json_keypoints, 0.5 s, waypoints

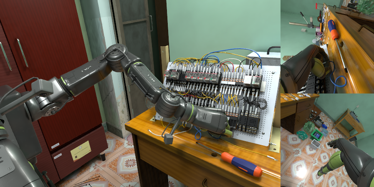R 522 32 165, 0 0 -100, 100 0 0, 96, tips 15 -12 123, 21 106 124, 4 106 125, -13 107 122, -28 104 102. L 558 577 25, 11 69 -72, -98 -3 -18, 0, tips 19 -38 107, 20 -52 108, 7 -45 62, -10 -43 56, -22 -42 51. Camera 767 28 425, -68 63 -38, 71 69 -12
{"right": {"points": [522.3, 32.0, 285.1, 464.0, 31.9, 165.3, 580.0, 31.8, 165.0], "thumb": [14.9, -12.0, 123.1], "index": [21.1, 105.6, 124.2], "middle": [3.9, 106.3, 125.3], "ring": [-12.6, 106.7, 121.6], "little": [-28.2, 104.3, 102.2]}, "left": {"points": [545.2, 494.7, 111.1, 548.2, 576.6, 22.8, 567.9, 577.3, 26.4], "thumb": [18.6, -37.8, 106.7], "index": [20.2, -52.3, 108.1], "middle": [6.7, -44.7, 62.4], "ring": [-10.1, -43.1, 55.9], "little": [-22.0, -41.6, 50.9]}}

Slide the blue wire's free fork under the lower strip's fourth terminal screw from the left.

{"right": {"points": [521.4, 32.0, 285.6, 463.2, 32.0, 165.7, 579.2, 31.9, 165.6]}, "left": {"points": [545.3, 492.0, 108.6, 548.5, 574.0, 20.4, 568.2, 574.7, 24.0], "thumb": [16.9, -44.8, 102.7], "index": [20.4, -44.5, 103.3], "middle": [6.7, -44.7, 62.3], "ring": [-10.6, -42.5, 56.2], "little": [-21.5, -41.6, 51.4]}}
